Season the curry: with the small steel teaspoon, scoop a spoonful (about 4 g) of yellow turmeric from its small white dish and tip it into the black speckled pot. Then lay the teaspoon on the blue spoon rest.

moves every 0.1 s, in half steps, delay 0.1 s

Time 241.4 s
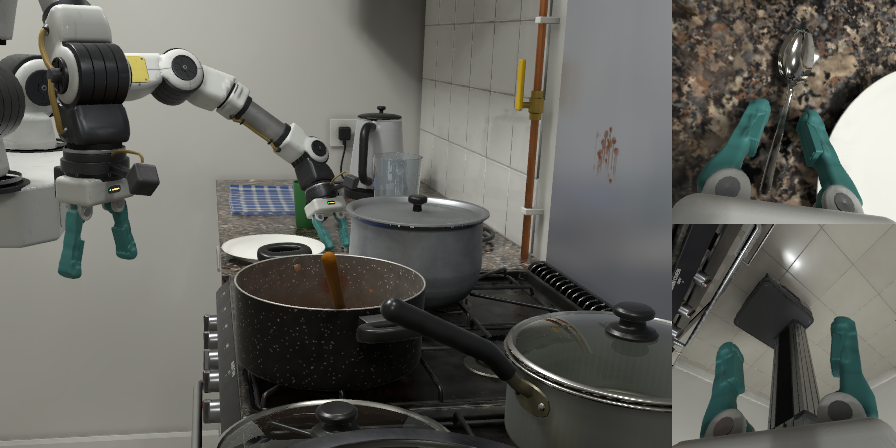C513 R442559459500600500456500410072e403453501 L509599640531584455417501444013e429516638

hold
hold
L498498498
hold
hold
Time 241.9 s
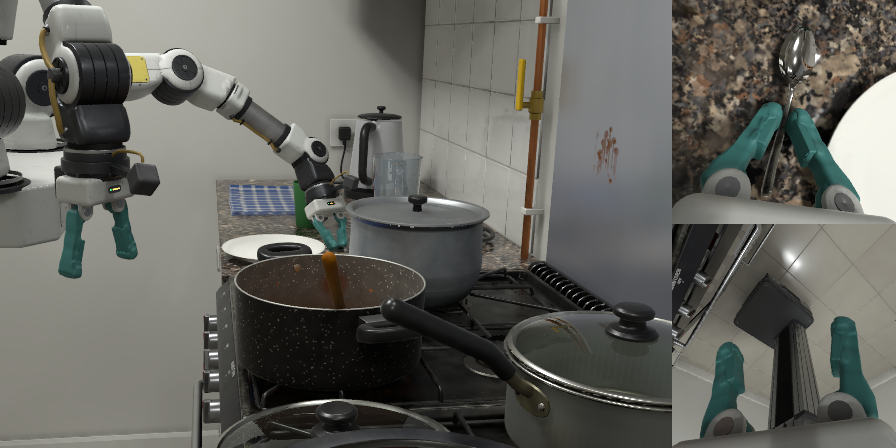C513 R442559460500600500456500410072e403453501 L509599640531584455417501444005e429516638

hold
L498492500502500498500
L498486500506500496500
L498474500512500491500
L498464500515500487500
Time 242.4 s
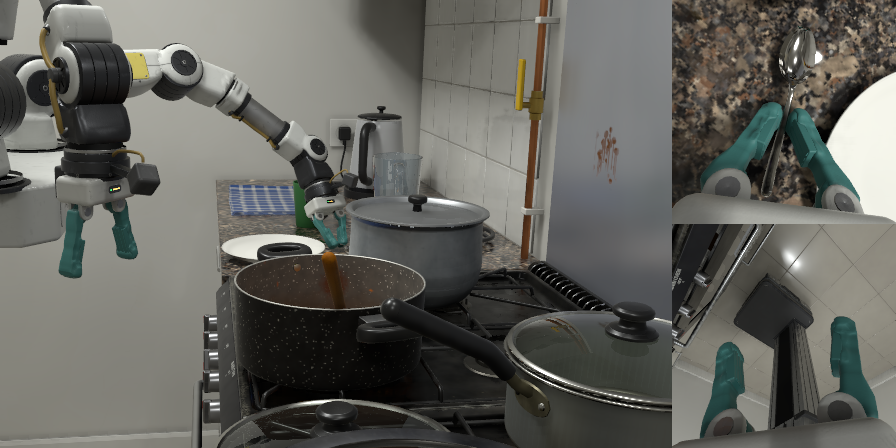C513 R442559460500600500456500410072e403453501 L509597640533584458417505444005e428514639

L502458496521500487500
L508456494525500486500
L515458489529500490500
L521462487532500492500
L527462482534502492500
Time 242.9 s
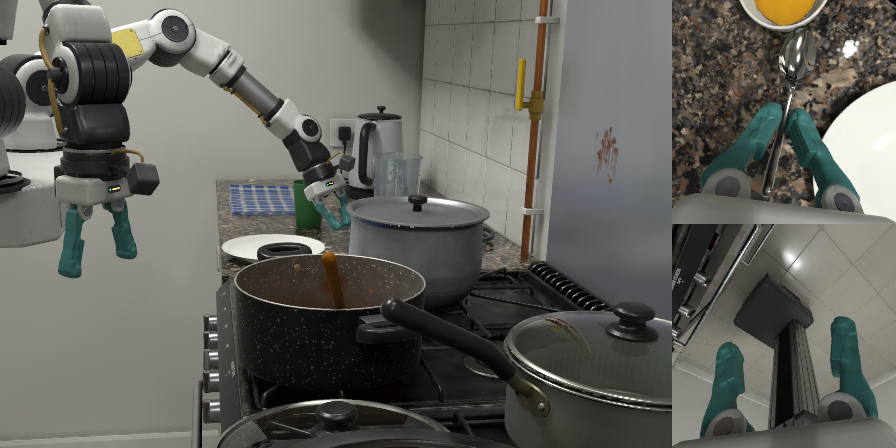C513 R442559460500600500456500410072e403453501 L512586638543588479419528448005e427495634

L529462480536502492500
L529462480536502494500
L531462480536504494500
L533462480538504496500
L531464478538504496500
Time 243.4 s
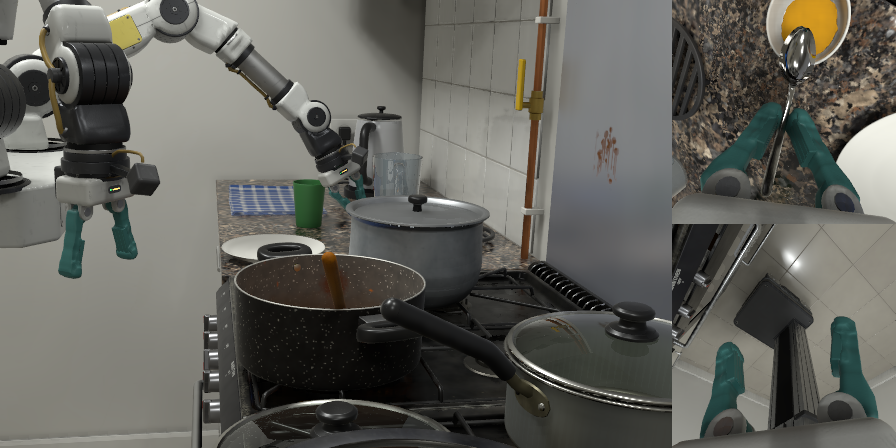C513 R442559459500600500456500410072e403453501 L520577633549587506420547463005e432487617

L531464478536506496500
L529466480532508496500
L521474487524506497500
L512484491514502499500
L504492496508502500500
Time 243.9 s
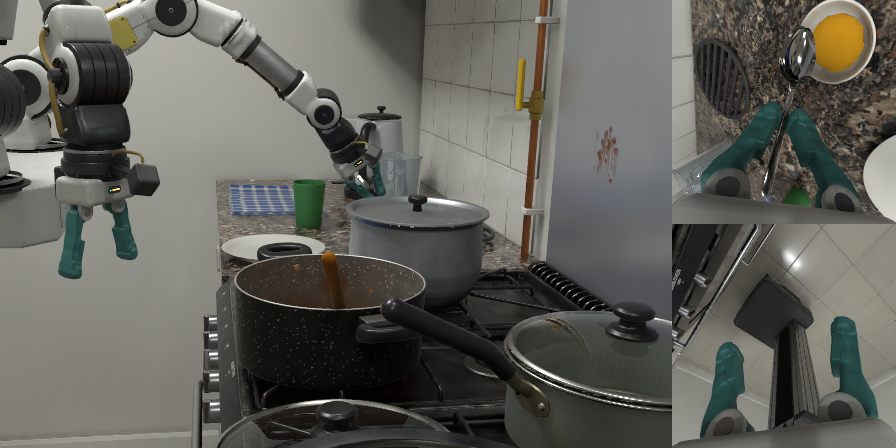C513 R442559459500600500456500410072e403453501 L527570629552582523420556480005e435486601

hold
hold
hold
hold
hold
